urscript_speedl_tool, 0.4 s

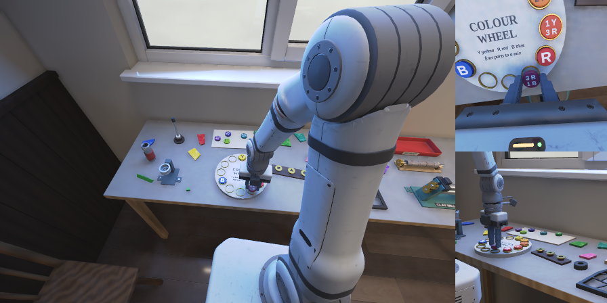R 98 632 359, 0 100 -1, 99 0 -16, 31. Camera 1442, 0 76 65, 100 0 0

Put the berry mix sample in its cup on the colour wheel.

speedl(in_tool([0.001, -0.002, 0.029, 0.00, 0.00, 0.00]), a=5)
rq_move(193)
